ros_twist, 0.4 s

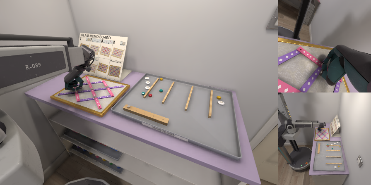R 459 291 31, 1 0 -100, -86 52 0, 0, tips 18 38 103, 19 55 103, 6 36 87, -9 31 78, -18 32 70. Base. Camera 124 -349 458, 69 42 -58, 51 -86 -1

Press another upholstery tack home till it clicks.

twist: {linear: {x: -0.002, y: -0.001, z: -0.022}, angular: {x: 0.00, y: 0.00, z: 0.00}}
gripper: {position: 0.000}
thumb: {thumb_x: 0.000, thumb_y: 0.000, thumb_z: 0.000}
index: {index_x: -0.002, index_y: 0.003, index_z: 0.001}
middle: {middle_x: 0.003, middle_y: 0.000, middle_z: 0.002}
ring: {ring_x: 0.000, ring_y: 0.000, ring_z: 0.000}
little: {little_x: 0.000, little_y: 0.000, little_z: 0.000}
cmd_vel: {linear: {x: 0.000, y: 0.000}, angular: {z: 0.000}}
